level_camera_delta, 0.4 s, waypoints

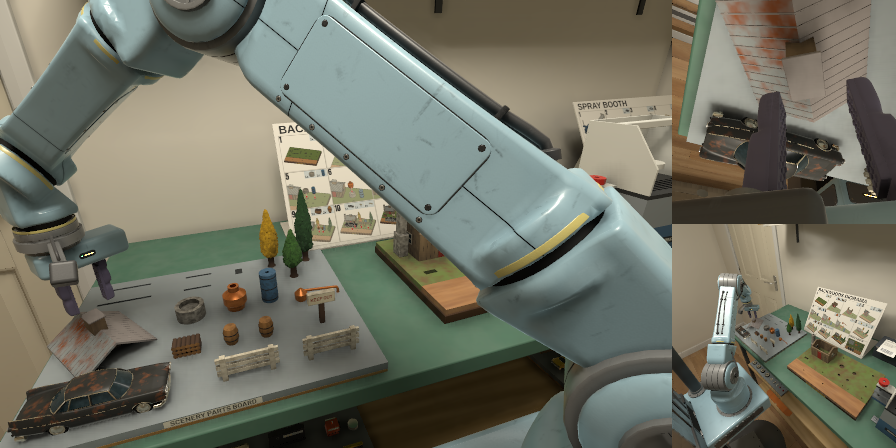R -360 275 404, 0 100 0, 59 0 81, 33. Base. Camera 370, -1 39 92, 100 3 0

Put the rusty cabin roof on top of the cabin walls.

R498505499500500500500
